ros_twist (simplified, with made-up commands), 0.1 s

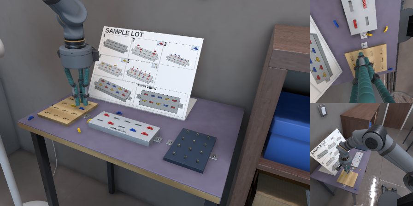R 656 -32 45, 0 0 -100, -86 -51 0, 16. Base. Camera 88 -580 441, 81 37 -46, 43 -90 4

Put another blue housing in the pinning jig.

twist: {linear: {x: -0.001, y: -0.005, z: -0.040}, angular: {x: 0.00, y: 0.00, z: 0.00}}
gripper: {position: 0.014}
cmd_vel: {linear: {x: 0.000, y: 0.000}, angular: {z: 0.00}}
